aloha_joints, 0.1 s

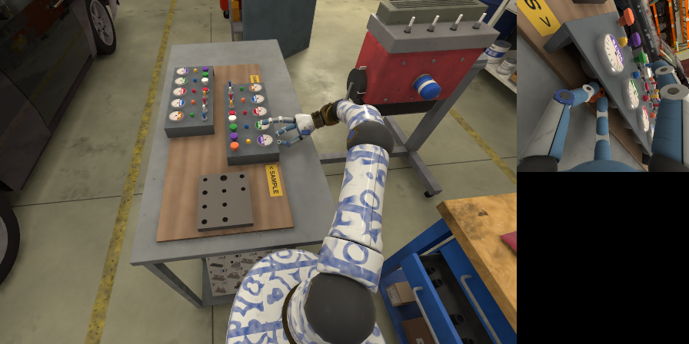R joints 31 74 19 51 42 86 -64, 643 -11 905, 3 91 -41, 87 18 46, 59, tips 0 -15 149, 71 41 146, -13 6 147. Torso joints 526. Base. Camera 14 140 1542, 60 -9 -80, -14 -99 0
[0.535, 1.284, 0.336, 0.887, 0.730, 1.507, -1.109, 0.41, 0.000, -0.015, 0.149, 0.071, 0.041, 0.146, -0.013, 0.006, 0.147, 0.526, 0.000, 0.000, 0.000]

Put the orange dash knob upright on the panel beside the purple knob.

[0.538, 1.293, 0.334, 0.865, 0.727, 1.523, -1.104, 0.39, 0.000, -0.013, 0.148, 0.071, 0.041, 0.146, -0.011, 0.003, 0.145, 0.526, 0.000, 0.000, 0.000]
